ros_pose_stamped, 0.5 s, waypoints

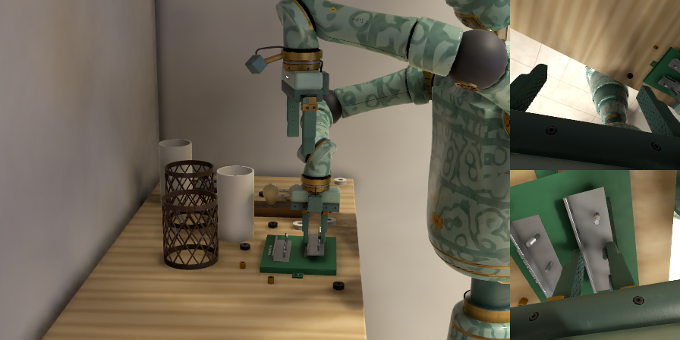R 395 -120 946, 0 -1 -100, -97 26 -1, 28. L 517 253 1279, 0 0 -100, 0 -100 0, 110. Base. Camera 802 1509 1593, -15 -95 -28, -99 16 0
right_pose: {position: {x: 0.3954, y: -0.1201, z: 0.9457}, orientation: {x: 0.609, y: -0.793, z: 0.005, w: 0.001}}
right_gripper: {position: 0.0283}
left_pose: {position: {x: 0.5174, y: 0.2527, z: 1.2794}, orientation: {x: -1.000, y: 0.000, z: 0.001, w: 0.000}}
left_gripper: {position: 0.1100}
base: {forward: 0.0000, left: 0.0000, turn_left: 0.000}

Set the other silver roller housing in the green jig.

right_pose: {position: {x: 0.3940, y: -0.1065, z: 0.9335}, orientation: {x: 0.609, y: -0.793, z: 0.007, w: -0.001}}
right_gripper: {position: 0.0193}
left_pose: {position: {x: 0.5173, y: 0.2529, z: 1.2795}, orientation: {x: -1.000, y: 0.000, z: 0.000, w: 0.000}}
base: {forward: 0.0000, left: -0.0001, turn_left: 0.000}
